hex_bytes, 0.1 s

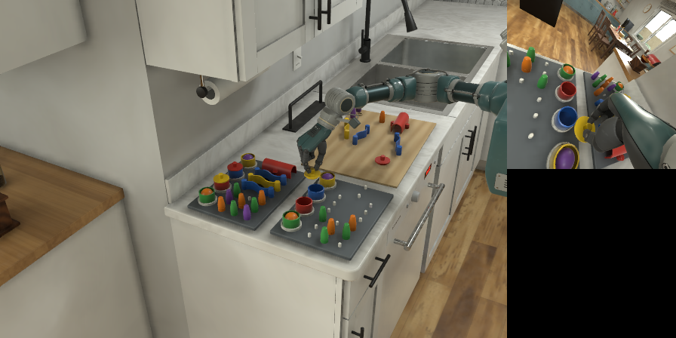R 139 857 1406, -1 100 0, -89 0 -47, 3, tips 15 35 124, 16 60 125, 7 45 63, -10 42 56, -22 42 51. Base. Camera 955, -3 52 86, 100 5 0

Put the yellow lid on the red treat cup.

8DB8D280B800800800FFF800800800800800800800800800800800800800800800800800800
